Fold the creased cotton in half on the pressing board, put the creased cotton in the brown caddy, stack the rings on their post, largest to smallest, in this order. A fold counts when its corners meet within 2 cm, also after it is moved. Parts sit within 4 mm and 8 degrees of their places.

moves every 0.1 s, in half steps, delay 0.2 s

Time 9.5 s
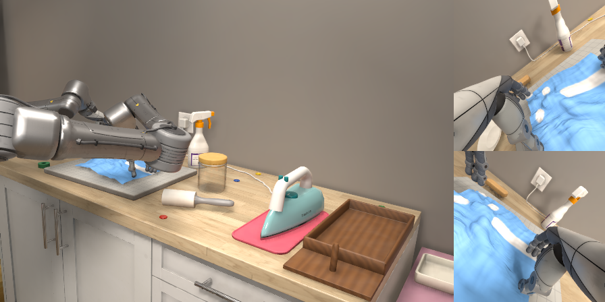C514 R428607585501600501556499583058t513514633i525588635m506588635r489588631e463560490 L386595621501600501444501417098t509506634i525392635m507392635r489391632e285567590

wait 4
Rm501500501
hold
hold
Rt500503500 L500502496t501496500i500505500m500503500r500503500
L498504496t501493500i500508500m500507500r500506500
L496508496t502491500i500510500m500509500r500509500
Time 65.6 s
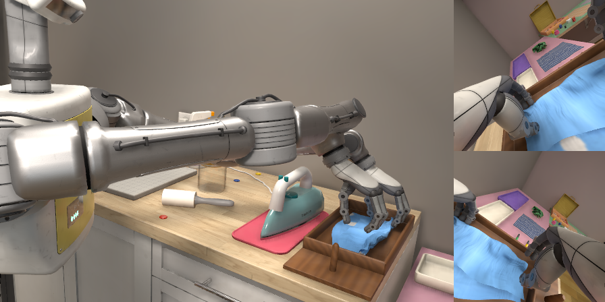C514 R580593468502600499582498443038t514523634i524578636m506577635r489578631e512531409 L611609507507600495414508551037t514476634i524422635m506422635r489422631e500567528

L484498512t500501500
L484498512
L484498512
L484496512t500502500
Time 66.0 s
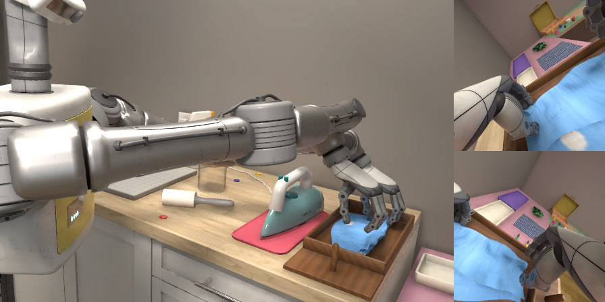C514 R580593468502600499582498443038t514523634i524578636m506577635r489578631e512531409 L609609510507600495414508551036t514475634i524422635m506422635r489422631e498568531

L486496508
L490498504
hold
hold
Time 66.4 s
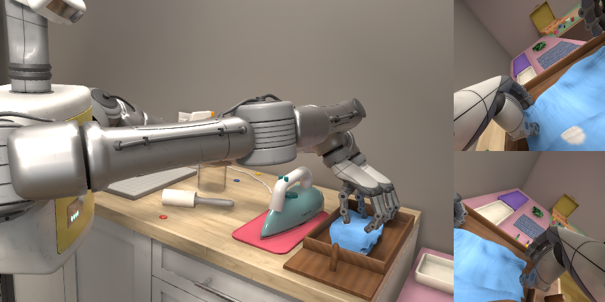C514 R580593468502600499582498443038t514523634i524578636m506577635r489578631e512531409 L607609513507600495414508551038t514476634i524422635m506422635r489422631e495569534

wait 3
L500498498
Lt500500501
hold
hold
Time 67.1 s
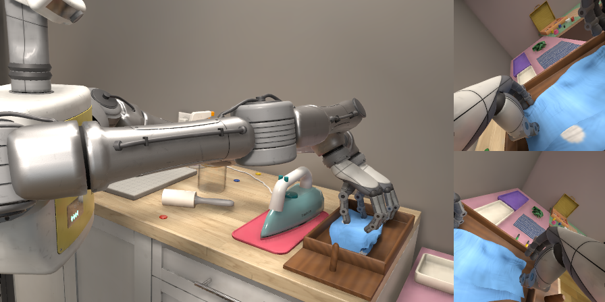C514 R580593468502600499582498443038t514523634i524578636m506577635r489578631e512531409 L607609513507600495414508551038t514476634i524422635m506422635r489422631e495569534

hold
L500500496
L504500492t500500499
L508500488
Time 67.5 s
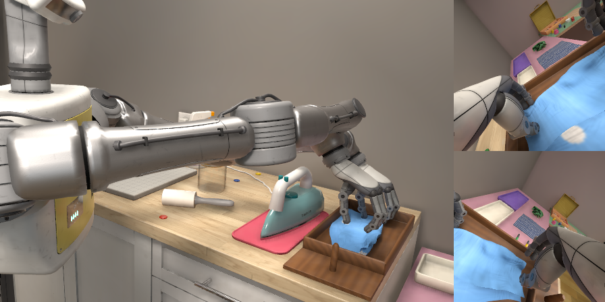C514 R580593468502600499582498443038t514523634i524578636m506577635r489578631e512531409 L607608513507600495414508551038t514476635i524422635m506422635r489422631e496569534

L512498484t500499499
L512494484
L510488486500500498500
L508478490
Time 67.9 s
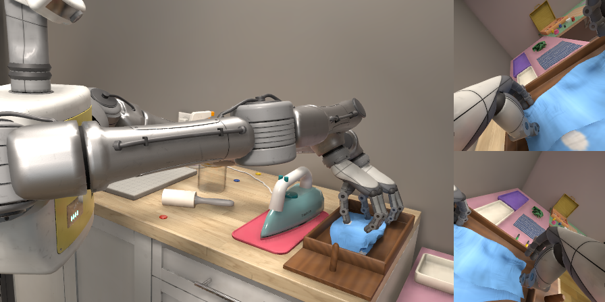C514 R580593468502600499582498443038t514523634i524578636m506577635r489578631e512531409 L609608511507600495414508551038t514477634i524422635m506422635r489422631e498568531

L506472490498500496500
L508480486498500494500
L510494484496500492500
L508506486
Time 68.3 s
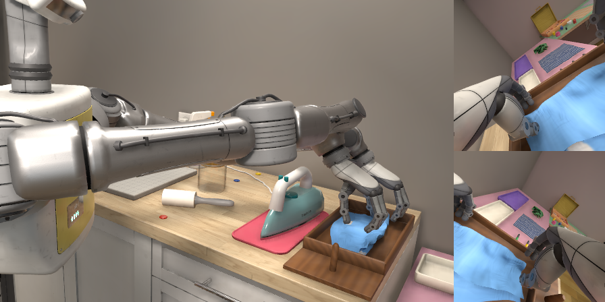C514 R580593468502600499582498443038t514523634i524578636m506577635r489578631e512531409 L612605509509599494415510551038t514476634i524422635m506422635r489422631e500566529

L502514494
L496512498500500498500
L492506502
L488500508
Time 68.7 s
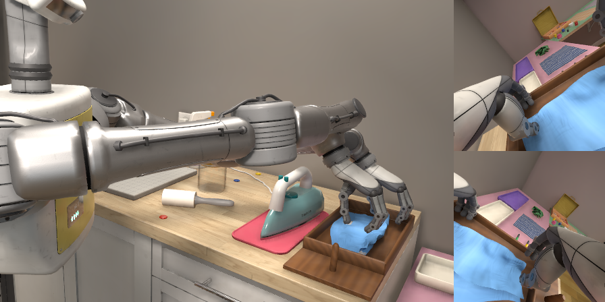C514 R580593468502600499582498443038t514523634i524578636m506577635r489578631e512531409 L614607507511599493415513551038t514476634i524422635m506422635r489422631e500567528

L482498512
L480498514
L482498512
L486496510
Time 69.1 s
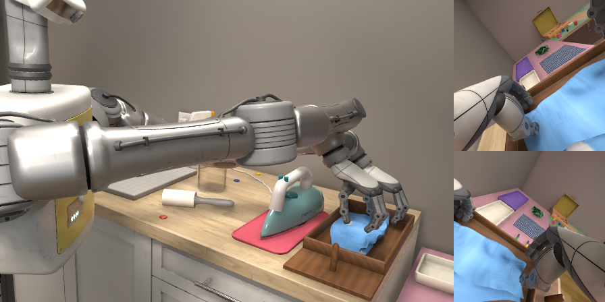C514 R580593468502600499582498443038t514523634i524578636m506577635r489578631e512531409 L611608510512599493415514551038t514476634i524422635m506422635r489422631e498569530

L490496506
L492496502
hold
hold
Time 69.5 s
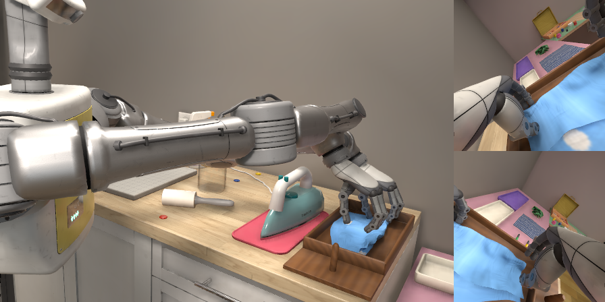C514 R580593468502600499582498443038t514523634i524578636m506577635r489578631e512531409 L609608512512599493415514551038t514476634i524422635m506422635r489422631e496570533

hold
L498492494
L500486492
L506484486
L512486480
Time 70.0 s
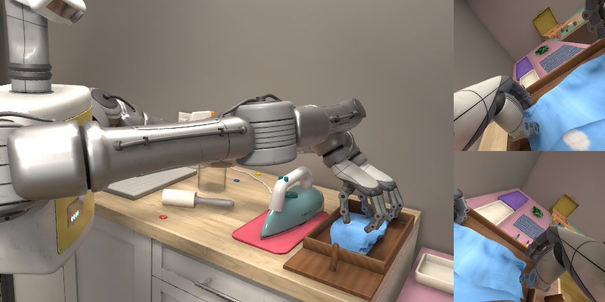C514 R580593468502600499582498443038t514523634i524578636m506577635r489578631e512531409 L609607512512599493415514551038t514476634i524422635m506422635r489422631e496570533

L514494478
L514500480
L508510486
L500514494
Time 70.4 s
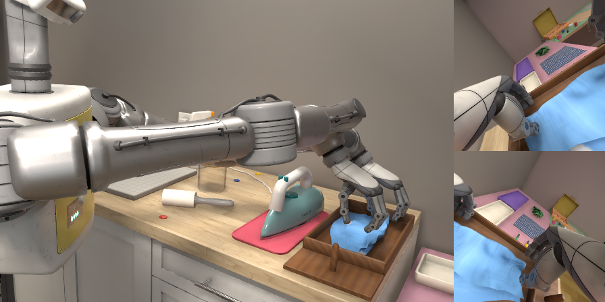C514 R580593468502600499582498443038t514523634i524578636m506577635r489578631e512531409 L612605508512599493415514551038t514476634i524422635m506422635r489422631e498568530

L494512500
L490506504
L486500508
L484498510
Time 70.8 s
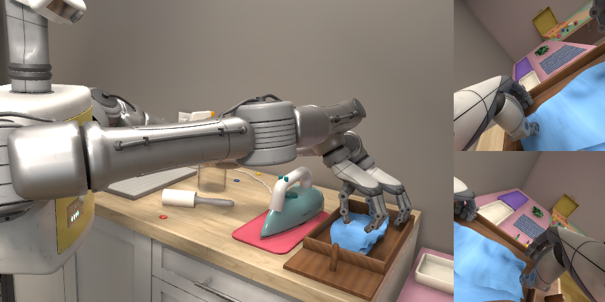C514 R580593468502600499582498443038t514523634i524578636m506577635r489578631e512531409 L613608507512599493415514551037t514476634i524422635m506422635r489422631e499569528

L486498508t500502501
L490498506
Lt499503501
hold
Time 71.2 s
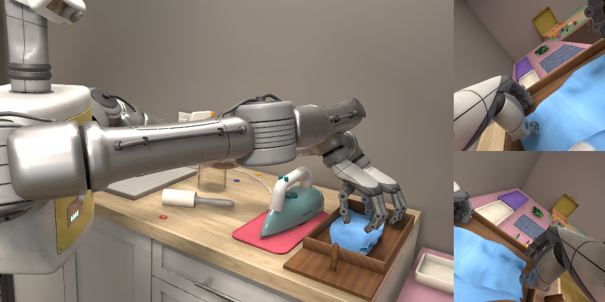C514 R580593468502600499582498443038t514523634i524578636m506577635r489578631e512531409 L611608510512599493415514551036t514475634i524422635m506422635r489422631e497570531

hold
L500500494
L504500490
L508500486
L512500484t500501500
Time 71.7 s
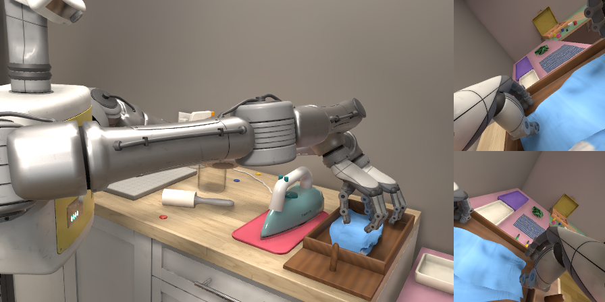C514 R580593468502600499582498443038t514523634i524578636m506577635r489578631e512531409 L611608510512599493415514551037t514476634i524422635m506422635r489422631e497570531

L510498488
Lt500499500
L494496498
L488496504t500498500
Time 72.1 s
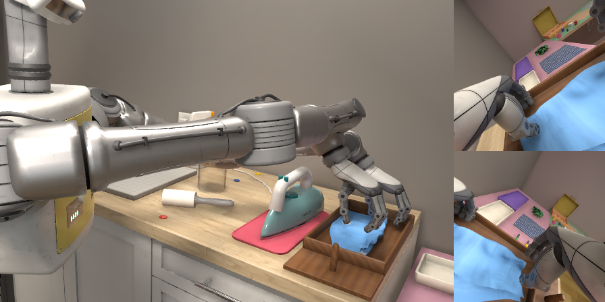C514 R580593468502600499582498443038t514523634i524578636m506577635r489578631e512531409 L613608508512599493415514551040t514478635i524422635m506422635r489422631e500569528

L486496508
L484496510
L486496508
L490498504
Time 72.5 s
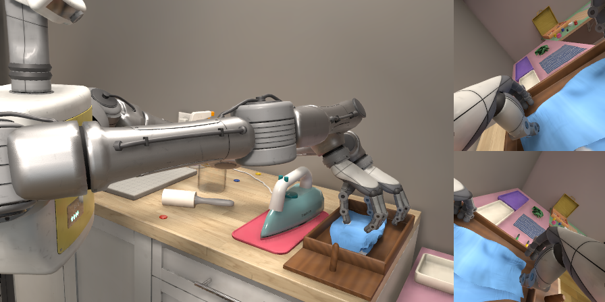C514 R580593468502600499582498443038t514523634i524578636m506577635r489578631e512531409 L612608509512599493415514551038t514476634i524422635m506422635r489422631e497570530

L494498500
hold
hold
hold
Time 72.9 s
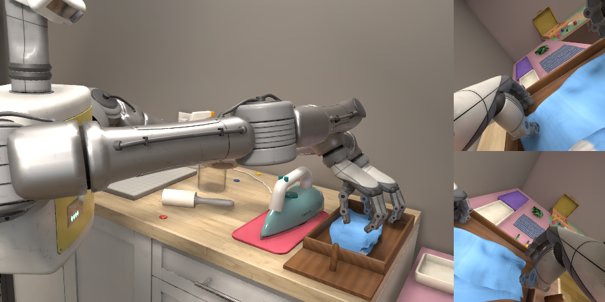C514 R580593468502600499582498443038t514523634i524578636m506577635r489578631e512531409 L610608510512599493415514551038t514476634i524422635m506422635r489422631e497570532

L498500496
L502500490t500500499
L508500486
L512500484
L510498484
L504496488
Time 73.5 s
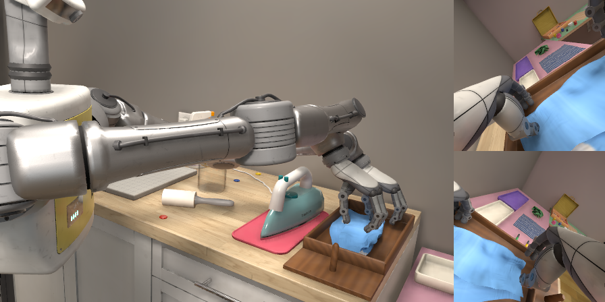C514 R580593468502600499582498443038t514523634i524578636m506577635r489578631e512531409 L612608509512599493415514551038t514476634i524422635m506422635r489422631e499569529

L498494496
L492494502
L488494506
L484496510
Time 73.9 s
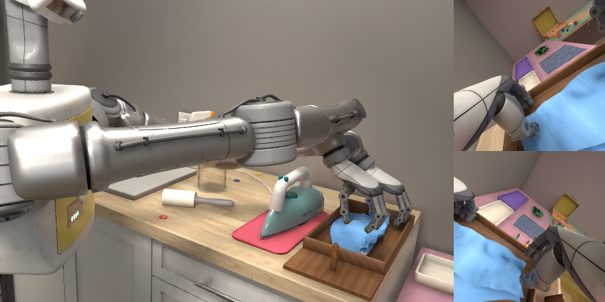C514 R580593468502600499582498443038t514523634i524578636m506577635r489578631e512531409 L613608507512599493415514551038t514476634i524422635m506422635r489422631e499569528

L484496510
L486496508
L490496502
L494498500
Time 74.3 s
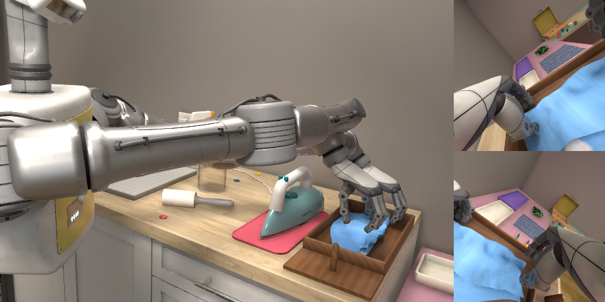C514 R580593468502600499582498443038t514523634i524578636m506577635r489578631e512531409 L611608510512599493415514551038t514476634i524422635m506422635r489422631e497570531

hold
hold
hold
L496492496
L498486490e508486496
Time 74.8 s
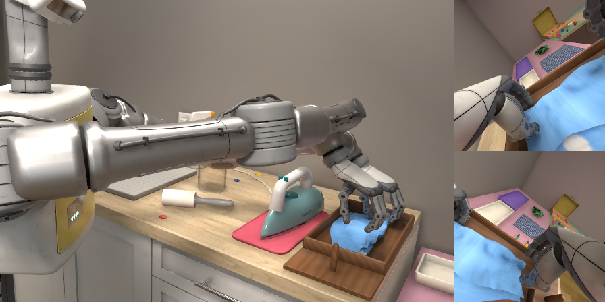C514 R580593468502600499582498443038t514523634i524578636m506577635r489578631e512531409 L610608510512599493415514551038t514476634i524422635m506422635r489422631e496570532

L498482482e512486494
L500482474
L500490468
L500500470
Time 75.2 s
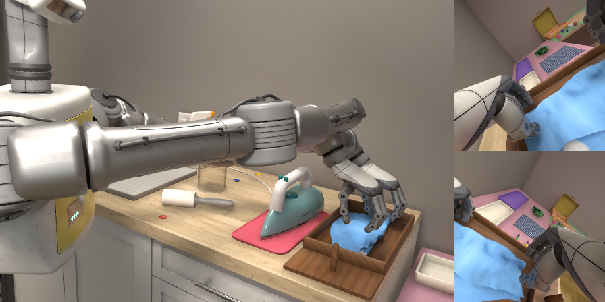C514 R580593468502600499582498443038t514523634i524578636m506577635r489578631e512531409 L610606508512599493415514551038t514476634i524422635m506422635r489422631e497569532

L500508480
L498512488
L494510496
L492504500
